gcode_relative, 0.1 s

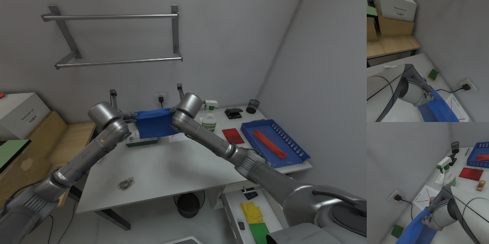R 695 -73 1032, 54 64 -55, 44 -77 -47, 0, tips 17 42 135, 24 53 135, 6 52 136, -11 51 131. L 698 125 1032, 53 -65 -54, -46 -76 46, 0, tips 18 -45 135, 26 -55 136, 6 -54 135, -11 -52 131. Base. Head -11 43. Camera 137 -16 1476, 71 -15 -68, -20 -98 0

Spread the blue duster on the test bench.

T1 G91 G1 X0.8 Y-8.1 Z-10.3 A-0.1 B1.3 C0.1 S0.2
T2 G91 G1 X0.6 Y-7.7 Z-10.3 A0.1 B1.5 C0.0 S0.0
